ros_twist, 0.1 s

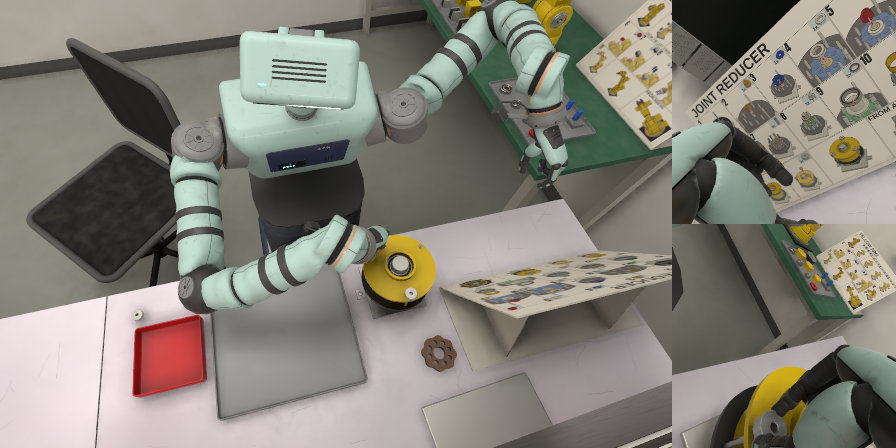R 426 80 144, 1 0 -100, -44 90 0, 10, tips 13 23 104, 13 53 105, 5 38 52. L 380 427 243, -1 0 -100, -93 -37 0, 20, tips 13 -16 105, 13 -62 106, 5 -36 62. Base. Camera 732 -68 832, -49 12 -86, 23 97 1

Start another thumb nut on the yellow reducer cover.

right_twist: {linear: {x: 0.002, y: 0.000, z: -0.008}, angular: {x: 0.00, y: 0.00, z: 0.00}}
right_gripper: {position: 0.000}
right_thumb: {thumb_x: -0.004, thumb_y: -0.010, thumb_z: 0.005}
right_index: {index_x: 0.000, index_y: 0.000, index_z: 0.000}
right_middle: {middle_x: 0.000, middle_y: 0.000, middle_z: 0.000}
left_twist: {linear: {x: 0.000, y: 0.000, z: 0.000}, angular: {x: 0.00, y: 0.00, z: 0.00}}
left_gripper: {position: 0.021}
left_thumb: {thumb_x: 0.000, thumb_y: 0.000, thumb_z: 0.000}
left_index: {index_x: 0.000, index_y: 0.000, index_z: 0.000}
left_middle: {middle_x: 0.000, middle_y: 0.000, middle_z: 0.000}
cmd_vel: {linear: {x: 0.000, y: 0.000}, angular: {z: 0.00}}
